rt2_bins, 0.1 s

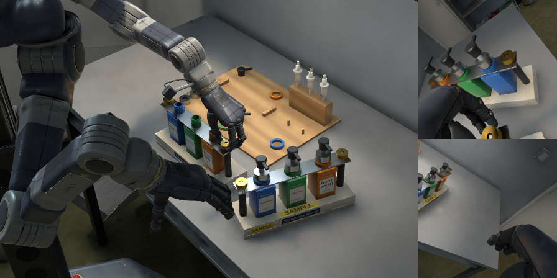R 271 -521 384, 0 0 -100, 98 20 0, 96, tips 15 -12 123, 21 106 124, 4 106 125, -13 107 122, -28 104 102. L 420 -65 143, 1 1 -100, -63 78 0, 20, tips 15 -29 124, 24 -64 126, 6 -64 125, -10 -41 58, -21 -40 53. Base. Camera 212 -1287 1160, 10 77 -63, 98 -19 -7

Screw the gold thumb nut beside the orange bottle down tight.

0 128 128 128 128 128 128 0 128 128 128 128 128 128 128 128 128 128 128 128 128 128 128 128 128 128 127 128 92 243 128 128 128 128 128 128 128 128 128 128 127 127 128 127 127 128 128 128
